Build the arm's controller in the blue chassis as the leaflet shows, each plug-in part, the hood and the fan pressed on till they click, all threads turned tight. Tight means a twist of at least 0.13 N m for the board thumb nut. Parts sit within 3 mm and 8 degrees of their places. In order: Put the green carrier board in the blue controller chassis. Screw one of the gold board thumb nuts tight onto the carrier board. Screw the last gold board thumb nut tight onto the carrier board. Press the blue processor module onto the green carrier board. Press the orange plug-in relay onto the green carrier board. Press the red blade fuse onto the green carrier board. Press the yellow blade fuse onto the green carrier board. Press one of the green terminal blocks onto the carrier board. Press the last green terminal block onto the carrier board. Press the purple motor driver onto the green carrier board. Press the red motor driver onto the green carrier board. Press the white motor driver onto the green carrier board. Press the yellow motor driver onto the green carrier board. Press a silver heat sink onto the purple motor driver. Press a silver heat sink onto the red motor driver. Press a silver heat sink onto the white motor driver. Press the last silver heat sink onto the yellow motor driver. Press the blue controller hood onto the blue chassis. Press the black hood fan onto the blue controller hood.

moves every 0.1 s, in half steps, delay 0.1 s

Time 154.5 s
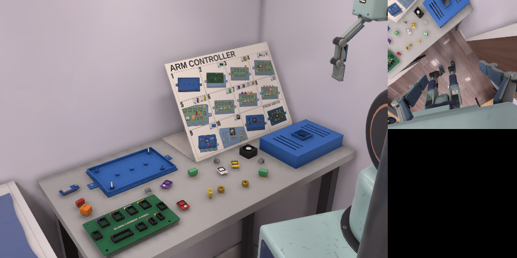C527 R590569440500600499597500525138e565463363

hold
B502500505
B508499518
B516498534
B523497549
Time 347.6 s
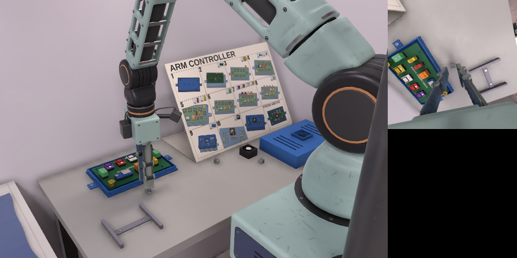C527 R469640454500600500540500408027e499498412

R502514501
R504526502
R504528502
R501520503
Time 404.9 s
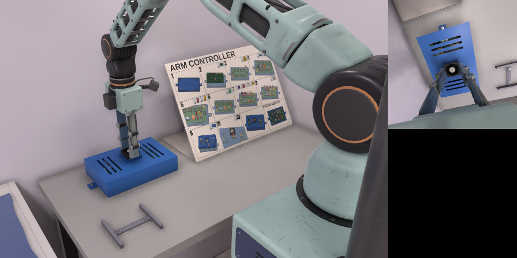C527 R455632479500600500559500419038e499511423

R500506500
R500500500
R500496500
hold
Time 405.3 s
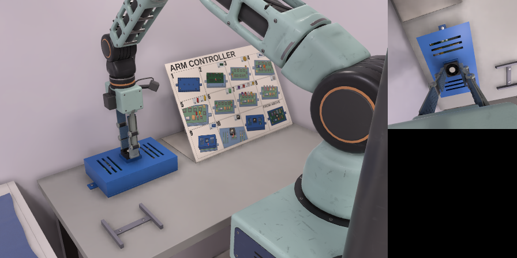C527 R455632479500600500559500419038e499510422

hold
R500496500500500500511
hold
hold
hold
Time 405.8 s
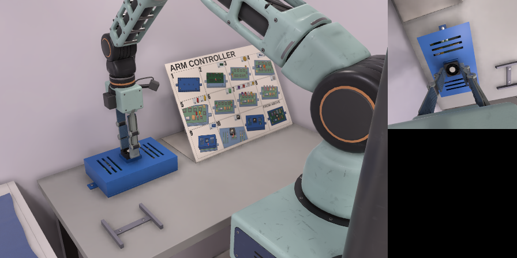C527 R455631479500600500559500419049e499510422

hold
hold
R500480500
R503456497500500500531
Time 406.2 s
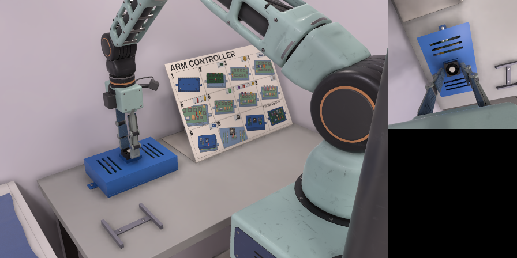C527 R455630479500600500559500419049e499509422

R514432484
R525420470
R536418455
R543428449
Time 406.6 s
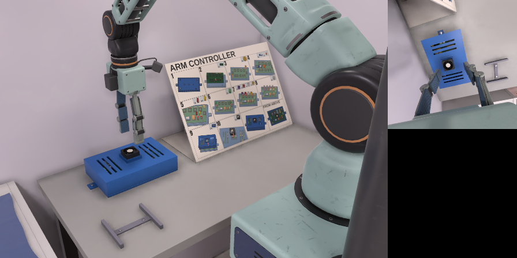C527 R460613473500600501559500419080e505495415

R539440454
R533452462
R524466471
R515480483
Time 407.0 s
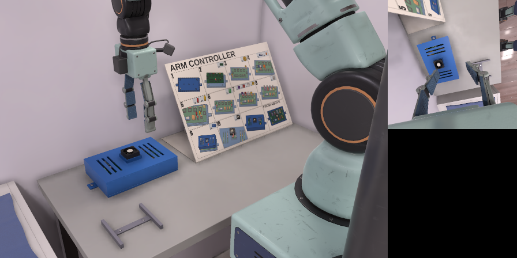C527 R468602465500600501559501419080e512483406

R506492492
R501498498
hold
hold
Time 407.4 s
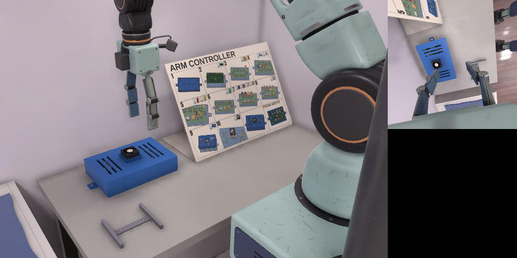C527 R468601464500600500559500419080e513482406

hold
hold
hold
hold
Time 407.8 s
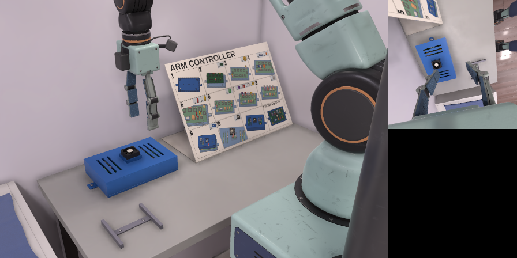C527 R468601464500600500559500419080e513482406

hold
hold
hold
hold
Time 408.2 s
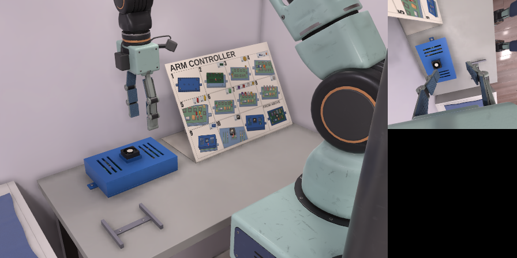C527 R468601464500600500559500419080e513482406

done
